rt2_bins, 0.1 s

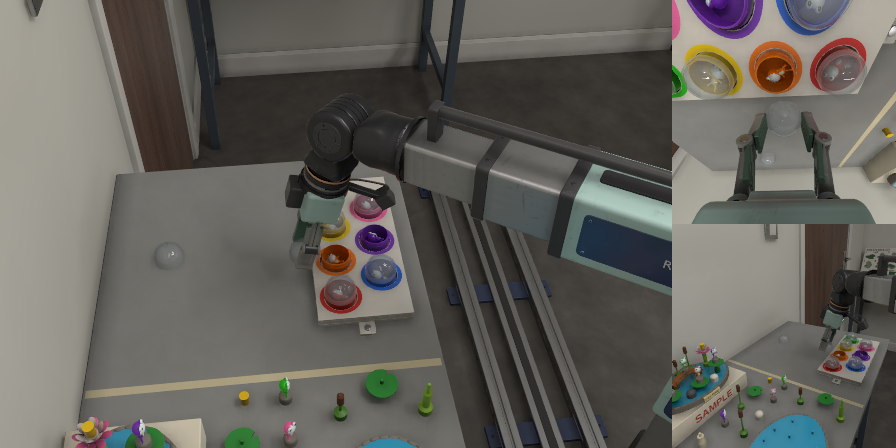R 219 -636 60, 19 -16 -97, 65 76 0, 44. Base. Camera 720 -100 861, -51 -48 -72, -68 73 0

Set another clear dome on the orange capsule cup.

0 122 131 127 128 128 128 146 128 128 128
